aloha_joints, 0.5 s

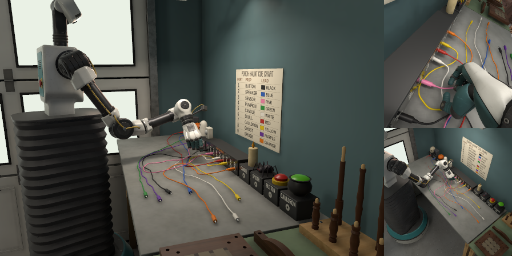R joints 27 8 79 -24 -100 107, 513 -386 46, 28 6 -96, -32 -93 -15, 9, tips 17 30 106, 18 64 108, 6 43 74, -10 40 66, -22 39 59. Torso joints 327. Base. Camera -270 -1491 419, 55 82 -19, 83 -56 -2
[0.479, 0.143, 1.385, -0.415, -1.741, 1.860, 0.09, 0.017, 0.030, 0.106, 0.018, 0.064, 0.108, 0.006, 0.043, 0.074, -0.010, 0.040, 0.066, -0.022, 0.039, 0.059, 0.327, 0.000, 0.000, 0.000]

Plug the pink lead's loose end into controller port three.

[0.605, 0.150, 1.112, -0.406, -1.584, 1.876, 0.09, 0.017, 0.030, 0.106, 0.018, 0.064, 0.108, 0.006, 0.043, 0.074, -0.010, 0.040, 0.066, -0.022, 0.039, 0.059, 0.327, 0.000, 0.000, 0.000]
